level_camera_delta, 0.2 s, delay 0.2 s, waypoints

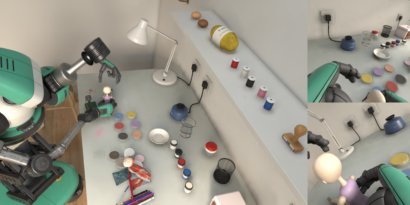R -172 1077 1208, -6 34 94, 100 -3 8, 31, tips 15 22 124, 24 67 125, 6 70 125, -10 40 63, -21 39 57. L -170 959 1251, 0 71 -70, -100 0 0, 80, tips 15 1 124, 24 -94 126, 6 -94 125, -10 -40 66, -21 -39 60. Camera 1119, 6 66 75, 100 -9 0

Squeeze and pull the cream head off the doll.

R500500500500500501485t504536486i498483494m499481493r500500495l500501496 L500514484500500500486t500491500i500505500m500508500r500500500l499500500
